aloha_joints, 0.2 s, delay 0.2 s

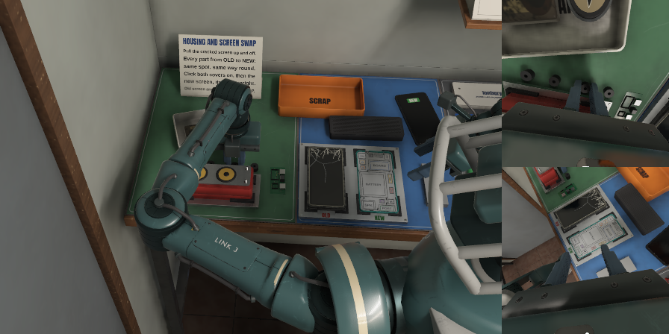R joints 123 44 -101 135 -85 51 35, 349 -29 136, 30 51 -81, 86 -51 -1, 57. L joints 91 54 -89 89 90 -91 22, 508 312 14, 1 0 -100, -23 -97 -1, 17. Torso joints 287. Base. Camera -308 417 1010, 62 -11 -77, -17 -98 0
[1.586, 0.942, -1.557, 1.554, 1.570, -1.587, 0.375, 0.15, 2.141, 0.772, -1.769, 2.349, -1.481, 0.898, 0.618, 0.52, 0.287, 0.000, 0.000, 0.000]

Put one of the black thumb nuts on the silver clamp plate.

[1.592, 0.941, -1.553, 1.552, 1.574, -1.598, 0.374, 0.06, 2.141, 0.772, -1.769, 2.349, -1.481, 0.898, 0.618, 0.52, 0.287, 0.000, 0.000, 0.000]
